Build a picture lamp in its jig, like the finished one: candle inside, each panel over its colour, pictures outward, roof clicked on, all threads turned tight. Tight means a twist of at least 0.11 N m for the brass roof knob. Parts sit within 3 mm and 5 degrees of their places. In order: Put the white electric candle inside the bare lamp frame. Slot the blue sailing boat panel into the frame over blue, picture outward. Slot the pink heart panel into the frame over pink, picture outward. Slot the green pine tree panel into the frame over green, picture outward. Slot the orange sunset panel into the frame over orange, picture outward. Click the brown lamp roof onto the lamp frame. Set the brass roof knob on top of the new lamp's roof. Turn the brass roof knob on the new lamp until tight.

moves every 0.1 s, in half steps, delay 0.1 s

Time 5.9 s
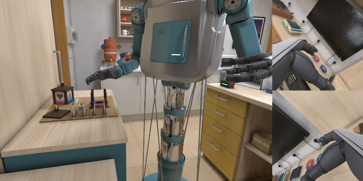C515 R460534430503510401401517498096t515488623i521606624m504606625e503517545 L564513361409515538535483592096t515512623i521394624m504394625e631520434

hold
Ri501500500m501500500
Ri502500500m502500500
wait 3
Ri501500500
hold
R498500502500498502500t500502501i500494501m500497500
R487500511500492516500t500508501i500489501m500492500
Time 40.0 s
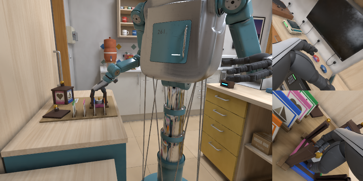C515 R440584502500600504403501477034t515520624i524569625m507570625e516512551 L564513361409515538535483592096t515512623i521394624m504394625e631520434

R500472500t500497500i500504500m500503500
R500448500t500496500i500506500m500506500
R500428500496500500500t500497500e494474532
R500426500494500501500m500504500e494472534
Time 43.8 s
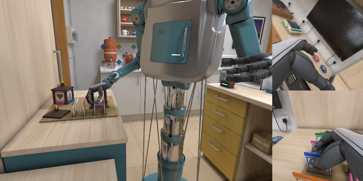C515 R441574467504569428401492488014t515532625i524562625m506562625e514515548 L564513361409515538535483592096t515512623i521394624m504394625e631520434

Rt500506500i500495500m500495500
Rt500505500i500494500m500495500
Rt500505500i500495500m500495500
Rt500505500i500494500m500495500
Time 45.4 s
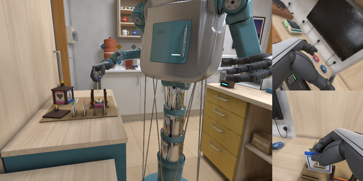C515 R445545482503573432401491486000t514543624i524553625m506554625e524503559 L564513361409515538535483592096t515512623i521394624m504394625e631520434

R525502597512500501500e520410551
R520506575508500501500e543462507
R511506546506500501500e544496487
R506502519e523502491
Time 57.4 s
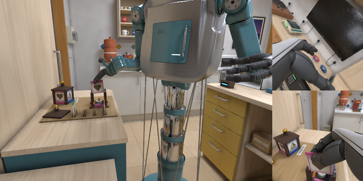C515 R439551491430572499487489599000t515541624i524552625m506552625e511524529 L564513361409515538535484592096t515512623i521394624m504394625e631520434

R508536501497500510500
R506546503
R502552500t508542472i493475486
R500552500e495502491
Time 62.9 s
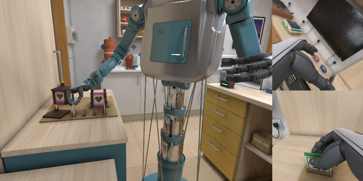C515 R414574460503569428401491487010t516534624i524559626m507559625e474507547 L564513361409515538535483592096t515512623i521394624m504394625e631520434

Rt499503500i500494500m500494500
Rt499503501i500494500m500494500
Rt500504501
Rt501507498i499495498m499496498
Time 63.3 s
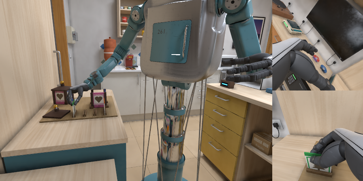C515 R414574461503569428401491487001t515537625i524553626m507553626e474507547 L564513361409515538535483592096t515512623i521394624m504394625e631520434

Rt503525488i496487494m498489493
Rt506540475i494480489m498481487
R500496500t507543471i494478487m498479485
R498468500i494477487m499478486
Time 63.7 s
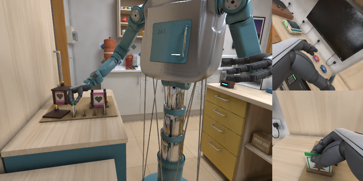C515 R414574461503569428401491487000t515540624i523551625m505551625e474506548 L564513361409515538535483592096t515512623i521394624m504394625e631520434

R498438500t507542473
R500408502
R502396502500498500500
R503408506500496500500e444400528
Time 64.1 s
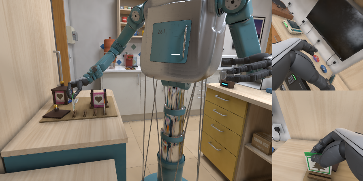C515 R414559461503569428401491488000t515540623i524551625m506551625e463490555 L564513361409515538535483592096t515512623i521394624m504394625e631520434

R507430513500492500500e461414522
R511454525500478500500e489438525
R518472536502460502500
R522488553504448502500
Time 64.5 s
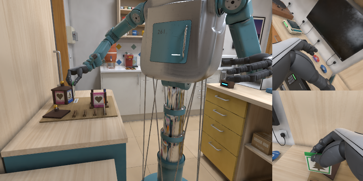C515 R416546464511569429403491476000t515540623i524551625m506551625e460476561 L564513361409515538535483592096t515512623i521394624m504394625e631520434

R525496565506444503500
R528498572506442503500e556536521
R530496568504440502500e527522507
R531496564502440504500e504508498
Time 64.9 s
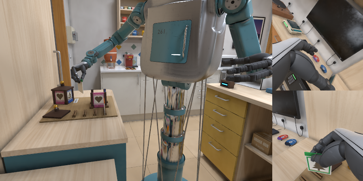C515 R423545479536573442421491439000t515540623i524551625m506551625e471482566 L564513361409515538535484592096t515512623i521394624m504394625e631520434

R529496562502440504500
R531496562502440504500
R531496562502440504500
R531498562502440504500
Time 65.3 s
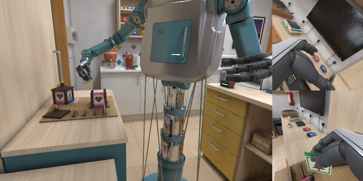C515 R430544493555575463454490412000t515540623i524551625m506551625e468482564 L564513361409515538535484592096t515512623i521394624m504394625e631520434

R531500560502438504500e464480484
R531502560502440504500e464478484
R532504558502444504500e471482487
R525504545500454504500e481486490
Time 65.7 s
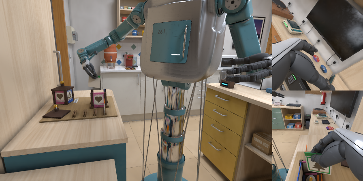C515 R437545507562577489495490401000t515540623i524551625m506551625e462479562 L564513361409515538535483592096t515512623i521394624m504394625e631520434

R519504530500468502500
R508502515500482500500
hold
hold
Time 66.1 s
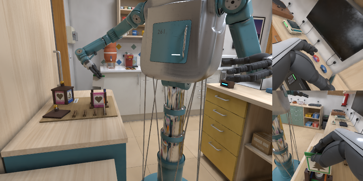C515 R441545514562578501515490402000t515540623i524551625m506551625e460478560 L564513361409515538535483592096t515512623i521394624m504394625e631520434

hold
R502506496498504502500
R503512494496508502500
R502516496
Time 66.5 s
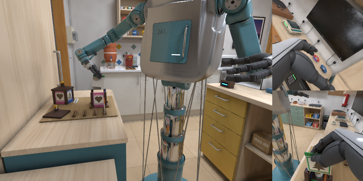C515 R441547513562578499512488401000t515540623i524551625m506551625e461479561 L564513361409515538535483592096t515512623i521394624m504394625e631520434

R500518500
R498516500
R500512500
R504506500
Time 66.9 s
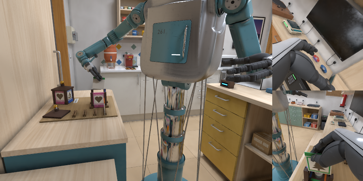C515 R441550513562578498512488401000t515540623i524551625m506551625e461481560 L564513361409515538535483592096t515512623i521394624m504394625e631520434

R506504501
R500504500501502494500
R494506499503502488500
R490508499504500486500
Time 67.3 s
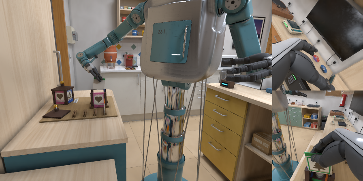C515 R441551513565576498510488401000t515540623i524551625m506551625e460483558 L564513361409515538535484592096t515512623i521394624m504394625e631520434

R488512497503500488500
R490522497503500488500
R492534499503500490500
R494546499
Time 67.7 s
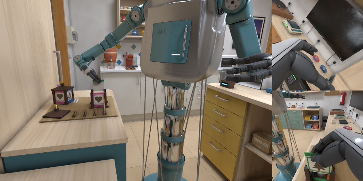C515 R439555512571570499509490401000t515540623i524551625m506551625e457489551 L564513361409515538535483592096t515512623i521394624m504394625e631520434

R496554500
R500554498
R500548498
R500536500
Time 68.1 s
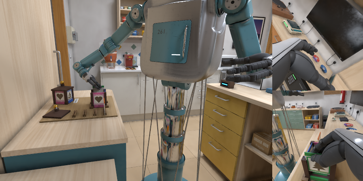C515 R439566512572570499509490401000t515540623i524551625m506551625e456497541 L564513361409515538535483592096t515512623i521394624m504394625e631520434

R500524500
R500514500
R498508500
Rt506541473m498478485
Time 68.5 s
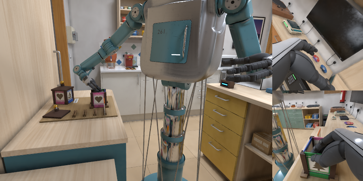C515 R439570512572570499509490401000t515540623i524551625m506551625e455499537 L564513361409515538535483592096t515512623i521394624m504394625e631520434

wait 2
R500500500t502523490i497488495m499488494
Rt500499500i500499500m500499500
Ri500501500m500501500
Rt500499500i499502500m500501500
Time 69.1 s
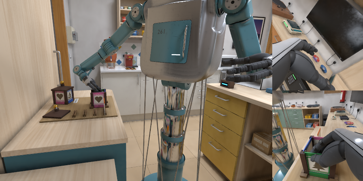C515 R439570512572570499509490401000t515538624i525552626m506552626e455499537 L564513361409515538535483592096t515512623i521394624m504394625e631520434

Rt500500499i500502499m500502499
Rt500499499i500503499m500503499
Rt500493500i501509500m500510500
Rt500492500i499509500m500509500
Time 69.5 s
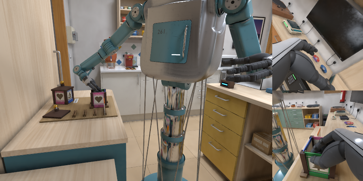C515 R439570512572570499509490401002t515537623i524554625m506554625e455499537 L564513361409515538535483592096t515512623i521394624m504394625e631520434

Rt500495501m500506500
Rt500499501i499502500
R500486500
R500458500
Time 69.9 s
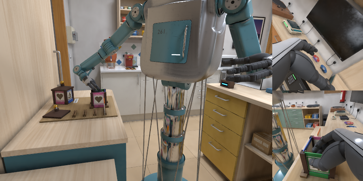C515 R439569512572570499509490401017t515530624i524562625m506563625e455499538 L564513361409515538535483592096t515512623i521394624m504394625e631520434

R498446502500508500500e511460566
R498452502498524498500
R496464504498542498500
R492470503498554498500
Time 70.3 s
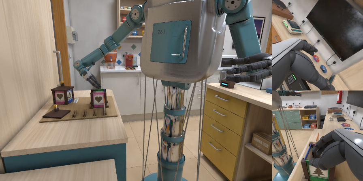C515 R438560512571570491498489401016t515531624i524562625m506563625e460491552 L564513361409515538535483592096t515512623i521394624m504394625e631520434

R492474503498558498500
R494476501498560498500
R498478500500560498500e592500557
R498478498500560498500e612522543
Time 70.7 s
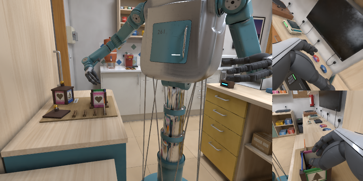C515 R436554511562569462457489410016t515531624i524562625m506563625e474486566 L564513361409515538535484592096t515512623i521394624m504394625e631520434

R501480494500560500500e617528532
R503484488500560500500e615526519
R508488483498560498500e609518513
R511492475498560498500e604516504
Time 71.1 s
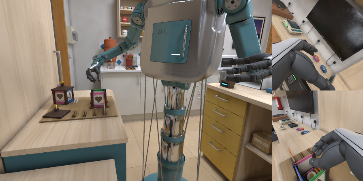C515 R436550508541569440423490437016t515531624i524562625m506563625e498491570 L564513361409515538535484592096t515512623i521394624m504394625e631520434

R523502458500558498500e597512497
R536512432502554498500e570494502
R546522413500546500500e520474514
R551532405498532502500
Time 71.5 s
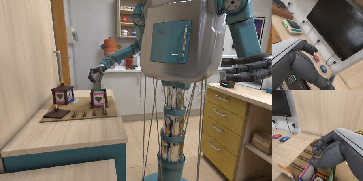C515 R439551499518569429406492468016t515531624i524562625m506563625e511492571 L564513361409515538535484592096t515512623i521394624m504394625e631520434

R553544407500522500500e400480509
R550552417502514500500e407512487
R544558433504508500500e453542470
R532556447
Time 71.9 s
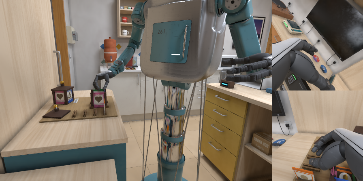C515 R451561478504569427401491486016t515531624i524562625m506563625e496492570 L563513361409515538535483592096t515512623i521394624m504394625e631520434

R520554462
R509552475
R504546482
R503528492
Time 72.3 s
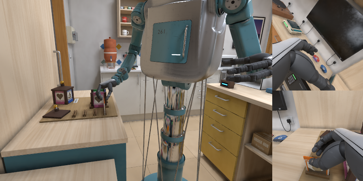C515 R455572470503569428401491487016t515531624i524562625m506563625e500502562 L564513361409515538535483592096t515512623i521394624m504394625e631520434

hold
hold
hold
hold
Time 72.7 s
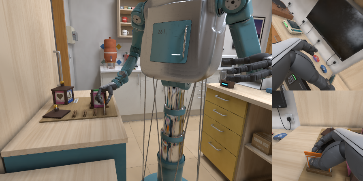C515 R455575470503569428401491487016t515531624i524562625m506563625e501503562 L564513361409515538535484592096t515512623i521394624m504394625e631520434

hold
Rt500504500i500498500m500497500
Rt500506500i500497500m500496500
Ri500496500m500496500
Rt500505500i500496500m500496500
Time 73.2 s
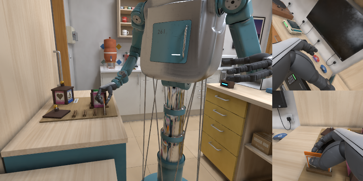C515 R455574470503569428401491487010t515535625i524560625m506560625e501503562 L564513361409515538535483592096t515512623i521394624m504394625e631520434

Rt500505500i500496500m500496500
Rt500505500i500496500m500496500
Rt500505500i500496500m500496500
Rt500501499i500496500m500498500
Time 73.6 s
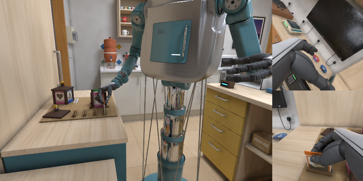C515 R455574470503569428401491487001t515540625i524556625m506556625e501503562 L564513361409515538535483592096t515512623i521394624m504394625e631520434

Rt501512495i499496498m500496497
Rt503530485i497488494m499488492
Rt506544473i495481490m498481488
Rt507544471i495478488m498479487
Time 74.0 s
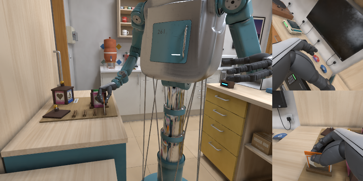C515 R455575470503569428401491487000t515542624i524555625m506554624e501503562 L564513361409515538535483592096t515512623i521394624m504394625e631520434

R500492500500502500500
R498466500
R498434500t507542472
R498404500
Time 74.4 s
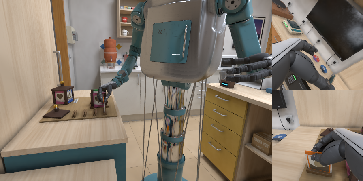C515 R455570470503569428401491488000t515543623i523555625m506554624e496498565 L564513361409515538535483592096t515512623i521394624m504394625e631520434

R500392500500498500500
R498408504500494500500
R493434505500486500500
R487460509500468502500e460438514
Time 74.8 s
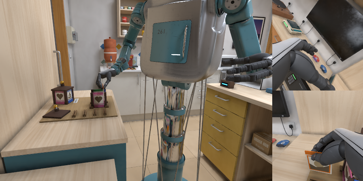C515 R454550471505570428402491485000t515543623i523555625m506554624e483482571 L564513361409515538535484592096t515512623i521394624m504394625e631520434

R483478512500452502500e477450511
R480492516502446502500
R478498518502446502500
R478500520504444500500e521534494
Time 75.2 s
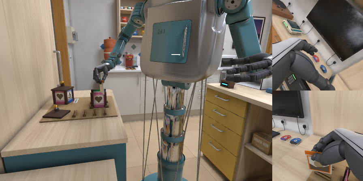C515 R452546473528570434412490453000t515543623i523555625m506554624e482478573 L563513361409515538535483592096t515512623i521394624m504394625e631520434

R480500520504442500500e492530485
R480498518502440500500e463522476
R480498518500440502500e445514470
R480496518500440502500e434508462
